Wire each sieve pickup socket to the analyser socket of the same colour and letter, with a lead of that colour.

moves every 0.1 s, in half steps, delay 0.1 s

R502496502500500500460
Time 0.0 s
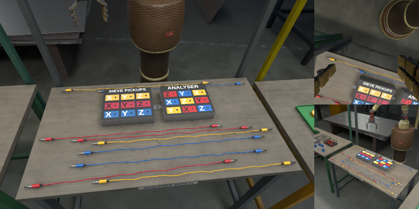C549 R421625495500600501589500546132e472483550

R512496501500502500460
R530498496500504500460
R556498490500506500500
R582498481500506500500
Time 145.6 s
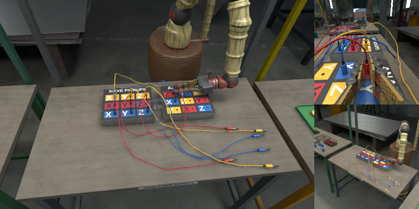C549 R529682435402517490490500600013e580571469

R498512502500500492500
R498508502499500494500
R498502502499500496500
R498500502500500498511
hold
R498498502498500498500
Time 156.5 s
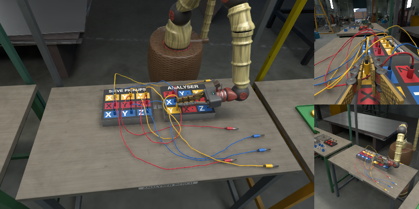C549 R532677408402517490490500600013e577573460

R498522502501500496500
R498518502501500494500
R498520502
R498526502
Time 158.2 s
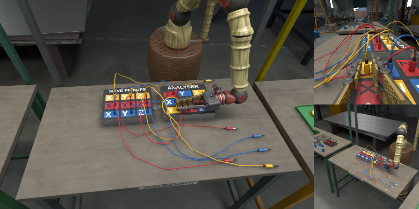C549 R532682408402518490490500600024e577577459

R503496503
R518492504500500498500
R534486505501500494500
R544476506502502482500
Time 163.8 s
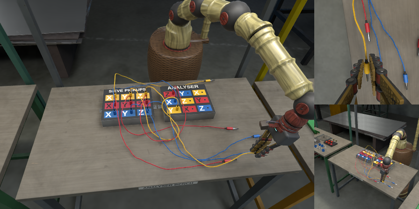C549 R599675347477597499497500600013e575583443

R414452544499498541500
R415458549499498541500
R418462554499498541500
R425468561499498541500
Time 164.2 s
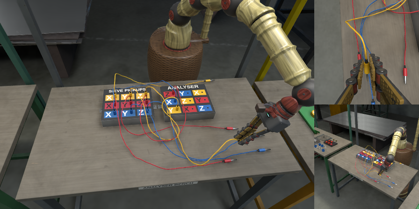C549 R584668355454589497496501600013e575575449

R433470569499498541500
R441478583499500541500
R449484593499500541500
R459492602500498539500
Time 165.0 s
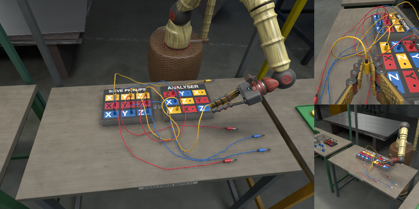C549 R565663393415552492491500600013e580561466

R485510613497500532500
R482510611497500532500
R474512601497500530500
R459516575498502526500
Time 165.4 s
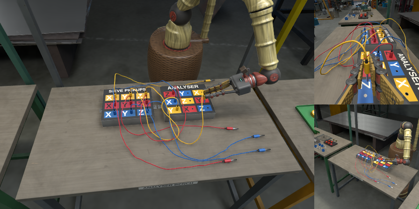C549 R561667418405529490489500599013e587563474

R446520548500502520500
R448518523499502514500
R459512509498500508500
R476504505
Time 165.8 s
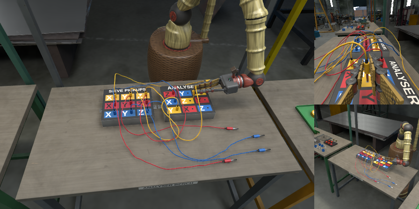C549 R553670424402518490490500600013e588567473

Re496514501
R498496502500500500500
hold
hold
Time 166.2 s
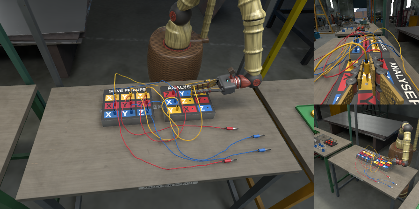C549 R551671424402517490490500599013e587568473

hold
hold
R500496502
hold
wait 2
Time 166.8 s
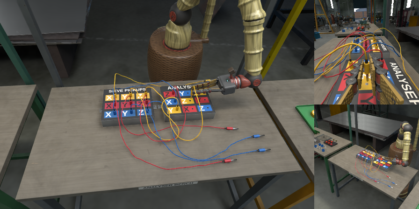C549 R551671424402517490490500599013e587568472

R494504499
R493510496
R495514497
R496514499
R498516502
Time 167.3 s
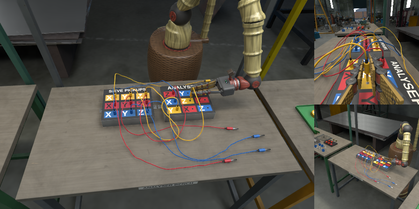C549 R550673423402517490490500600013e587570471

R497520503
R497522503
R498520502
R498522502501500496500
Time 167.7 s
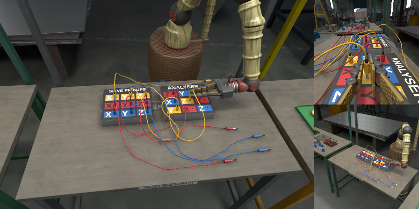C549 R550677423402516490490500599013e588573469

R498518502
R496520501
R496524501502500492500
R496528501
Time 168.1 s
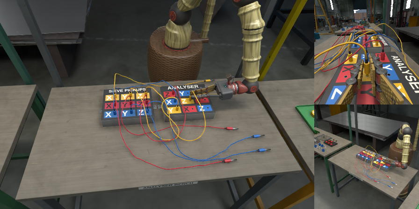C549 R550680424402516490490500600013e589576468

R496524501
R496516501499498494500
hold
hold
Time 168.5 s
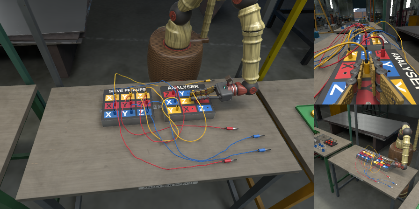C549 R550682423402517490490500600013e590577468

R496506501501500496500
R496500501500500498511
hold
hold
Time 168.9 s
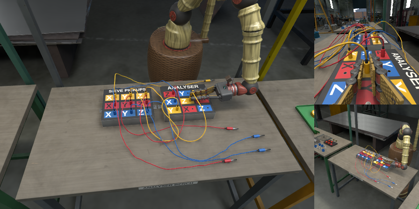C549 R550682423402517491490500600013e590577468

hold
hold
hold
hold
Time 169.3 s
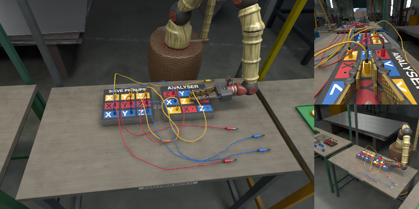C549 R550682423402517490490500600022e589577468

R499494504
R502494502
R516492503
R532488505499500494500
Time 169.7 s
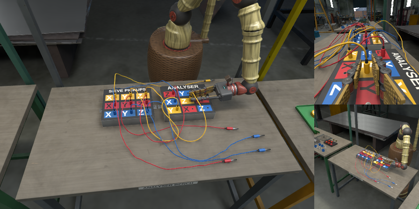C549 R551682423402518490490500599024e590576468

R543476508502502482500
R546464504502502472500
R542460495502502466500
R535462481504502462500
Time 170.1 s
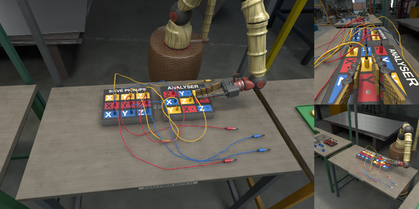C549 R560677424406532491490500600024e588565475

R529468461504502462500
R522474446502504462500
R515476432502504462500
R511478425502502462500
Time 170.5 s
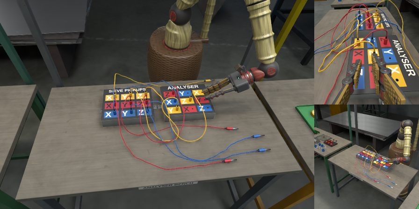C549 R566672417416554493492500600024e582556477

R509480424502500462500
R509482424502500462500
R507484422502502464500
R507488422500502463500
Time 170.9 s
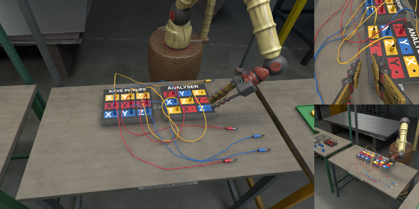C549 R568668398436577497494499600024e571551473

R509492422500502461500
R507494424500502461500
R507496424500500461500
R506502426500500463500
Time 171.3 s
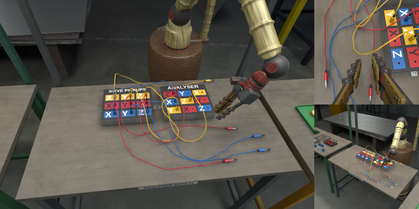C549 R570667383457590499496499600024e565551468

R507506424500502463500
R507512424500502461500
R506516426500502461500
R506520428500502461500
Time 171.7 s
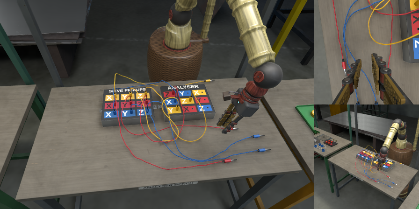C549 R572668366483598500497499600024e558557459

R507530432500502463500
R506538438499502467500
R504538456498502473500
R502530474498502481500
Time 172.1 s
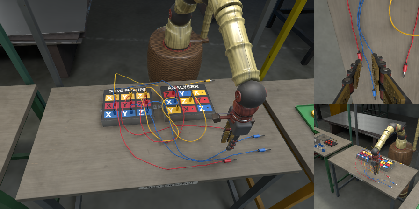C549 R573675351508600501498499600024e552568447

R502514492
hold
R499498504
hold
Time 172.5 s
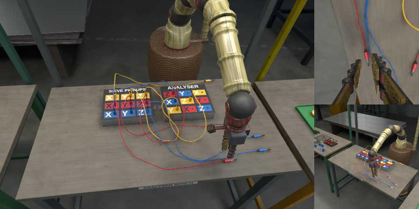C549 R574679347517599500499500600024e549572444

hold
hold
R500508502499496504500
R502520502500492508497
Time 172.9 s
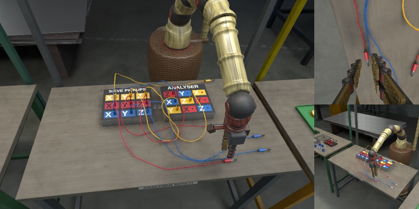C549 R574679347516599500499500600024e550572444

R503536503499486514500
R502546500498484520500
R502552500498486520500
R502550502499490514500
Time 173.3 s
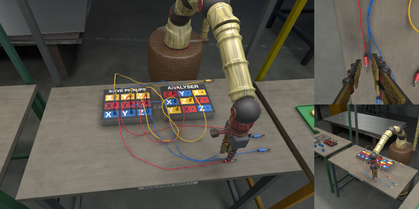C549 R575687347507600501490500599021e553577442

R499538504498494508500
R497524503
R496510501
R497502503
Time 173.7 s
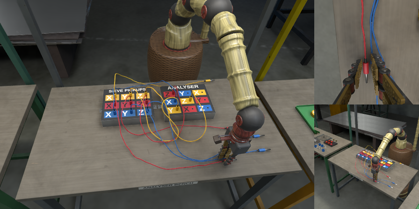C549 R575696347500600500485500599021e556582440

hold
R500498502500500500479
hold
hold
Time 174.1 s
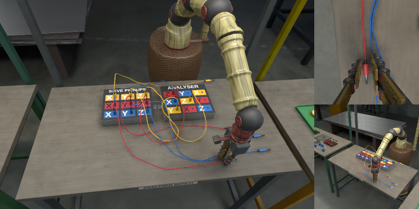C549 R575696347499600500485500599021e556582440

hold
hold
R497498503
hold
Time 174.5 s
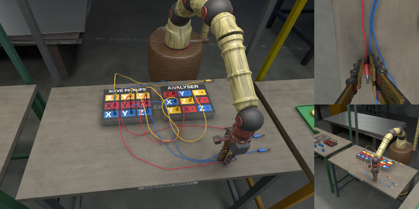C549 R575696347499600500485500599013e557582440

hold
hold
hold
R495482503500500502500
R495464505498500508500
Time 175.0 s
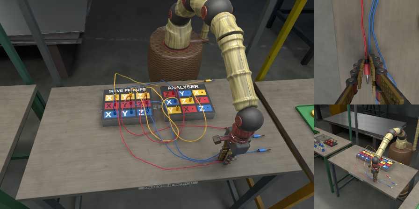C549 R575696347499600500485499599013e556581441

R493444505496500518500
R488436510496500528500
R487436513497502534500
R486438517496502536500
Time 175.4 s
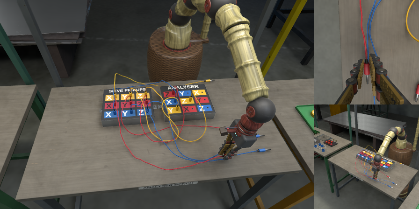C549 R573684348482598497486500599013e561575445

R489444524496500536500
R488448528494500538500
R489452532494502538500
R491456533496502538500
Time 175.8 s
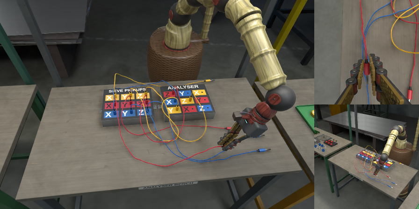C549 R571674353457590494486500599013e568570450

R490458535496502538500
R489464539496502538500
R490468545496502536500
R489472551496502536500
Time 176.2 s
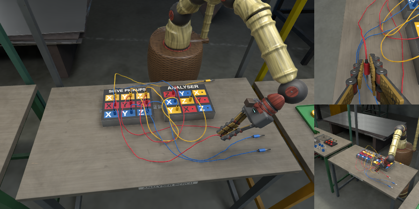C549 R569667360437577492487500599013e573569453

R489478557496502538500
R490484563496502538500
R491490570496502538500
R487494575496502536500
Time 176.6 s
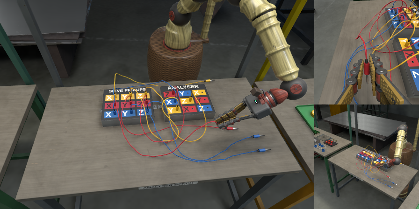C549 R568663372419558490488501599013e579569458

R488502583496502536500
R489506588496502536500
R488510592498502536500
R485514593498504536500
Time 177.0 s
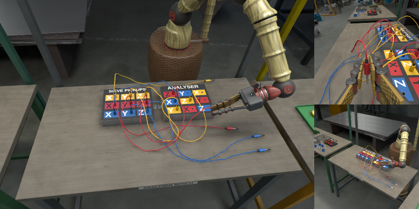C549 R566664389407534489488501599013e585570463

R480516592496504536500
R471518584497502534500
R457518562497502530500
R449518538497504522500
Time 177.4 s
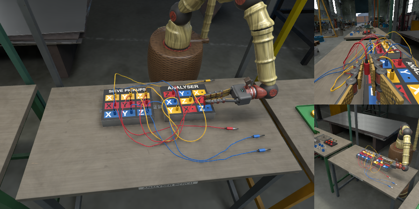C549 R561668407401509489489500599013e591576465

R451516518499502514500
R462512506
R477506503500500502500
hold
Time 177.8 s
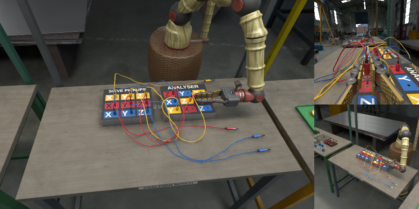C549 R552672410401500490490500599013e590581462

hold
hold
Re500514500
hold
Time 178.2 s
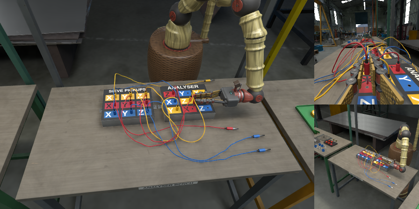C549 R552672410401500490490500599013e590582462

R496502501
R494510501
R494514499
R496516501
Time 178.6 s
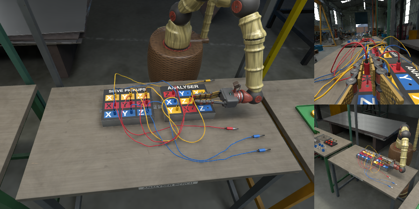C549 R552674410401500490490500599013e590584461

R498514502501500496500
R498514502500500492500
R498510502502500484500
R498506502503500478500
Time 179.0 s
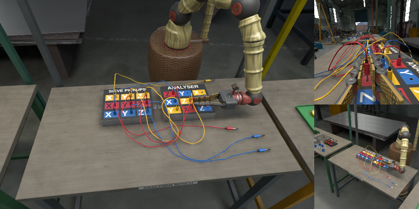C549 R551677410401503490490500599013e590585461

R500508502501500478500
R500514502500500480500
R500520500501500486500
R497524503502502490500
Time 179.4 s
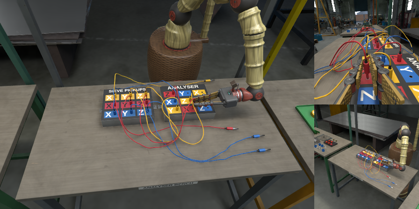C549 R552678410402515488488501599014e588579463

R494524501
R496524501502502492500
R498522502
R498526502
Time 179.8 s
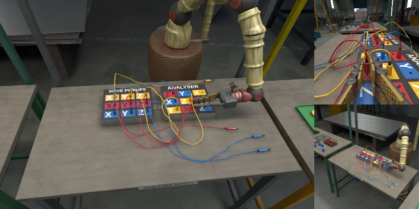C549 R551680410402517490490500600013e588580462

hold
hold
R498512502
R498500502500500498510
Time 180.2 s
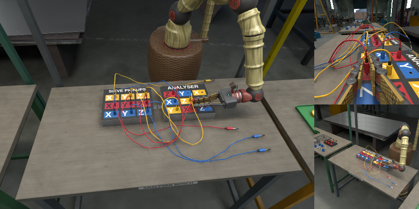C549 R551680410402516490490500600013e588581462

R498498502498500498506
hold
hold
R497496505
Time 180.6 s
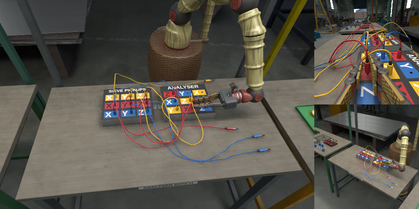C549 R552680409402517490490500600022e588580463

R495490505
R491482504
R489478502
R491480502500500500500
